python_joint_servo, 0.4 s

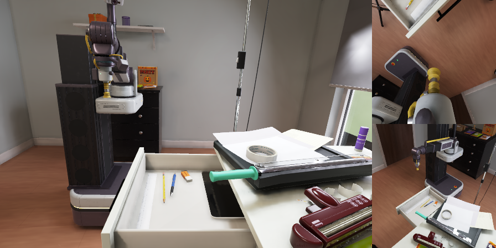R joints 80 103 106 106 0 -104 -55, 166 -662 291, 0 0 -100, -42 -91 0, 40. Torso joints 468. Camera 394 -1347 401, 5 96 -27, 100 -4 4
arm.servo_j([1.397, 1.806, 0.106, 0.106, 0.000, -1.808, -0.959])
arm.gripper.move(0.040)
torso.move(0.468)

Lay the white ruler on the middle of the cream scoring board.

arm.servo_j([1.324, 1.709, 0.134, 0.134, 0.000, -1.711, -0.622])
